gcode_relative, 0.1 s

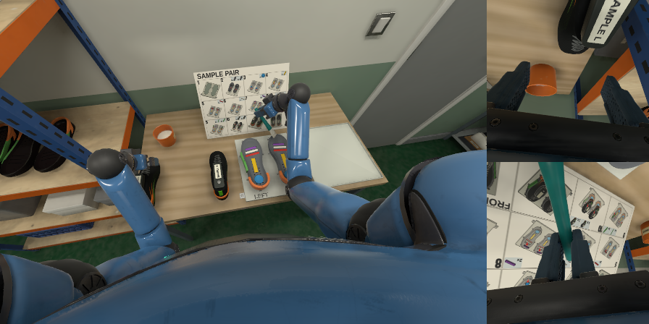R 647 -182 149, 50 44 -75, -69 72 -4, 15. L 473 308 144, 51 12 -85, -3 99 13, 94. Base. Head -10 60. Camera 96 -12 702, 49 -9 -87, -18 -98 0

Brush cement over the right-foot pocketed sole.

T1 G91 G1 X0.1 Y0.1 Z-6.0 A0.2 B0.0 C0.0 S0.3
